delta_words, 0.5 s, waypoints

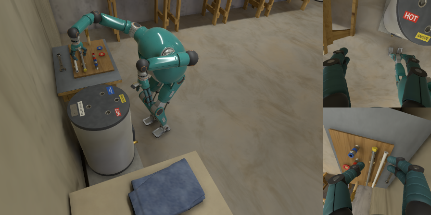R -603 1004 1476, -9 97 24, -80 8 -60, 52, tips 0 -38 146, 12 31 147, -12 31 147. L -81 969 1011, 0 100 0, -58 0 81, 126, tips 0 75 145, 12 -74 147, -12 -74 147. Base. Camera 2001, 2 73 69, 100 -3 0

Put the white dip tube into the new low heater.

R left 58 down 82 away 28 tipaway 1 cw 16 tipleft 5 close 13t500506500i500499500m500499500 L left 1 down 2 near 3 tipaway 0 B500500500
